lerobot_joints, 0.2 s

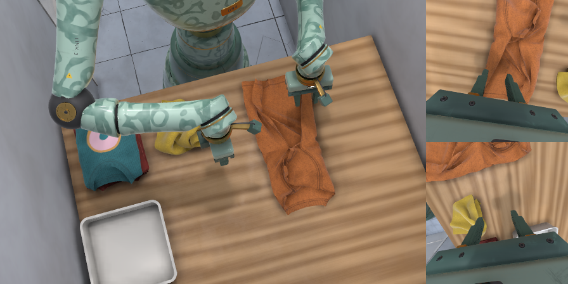R joints 48 42 -69 109 84 -104 20, 404 -190 198, 12 0 -99, 96 -27 11, 60. L joints 13 4 -34 98 42 -116 50, 393 88 128, 21 0 -98, -39 -92 -8, 38. Torso joints 507. Base. Camera 630 -334 1302, -22 12 -97, 52 86 -1
{"right_j1.pos": 47.7, "right_j2.pos": 42.0, "right_j3.pos": -69.4, "right_j4.pos": 108.7, "right_j5.pos": 83.9, "right_j6.pos": -104.4, "right_j7.pos": 19.7, "right_grip.pos": 54, "left_j1.pos": 12.6, "left_j2.pos": 4.4, "left_j3.pos": -33.7, "left_j4.pos": 98.1, "left_j5.pos": 42.0, "left_j6.pos": -116.3, "left_j7.pos": 49.8, "left_grip.pos": 35, "t1.pos": 507.1, "forward.pos": 0.0, "left.pos": 0.0, "turn_left.pos": 0.0}

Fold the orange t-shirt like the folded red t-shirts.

{"right_j1.pos": 47.8, "right_j2.pos": 42.0, "right_j3.pos": -69.5, "right_j4.pos": 108.7, "right_j5.pos": 83.9, "right_j6.pos": -104.5, "right_j7.pos": 19.8, "right_grip.pos": 54, "left_j1.pos": 6.8, "left_j2.pos": 7.7, "left_j3.pos": -30.5, "left_j4.pos": 102.5, "left_j5.pos": 43.5, "left_j6.pos": -118.0, "left_j7.pos": 51.3, "left_grip.pos": 35, "t1.pos": 507.1, "forward.pos": 0.0, "left.pos": 0.0, "turn_left.pos": 0.0}
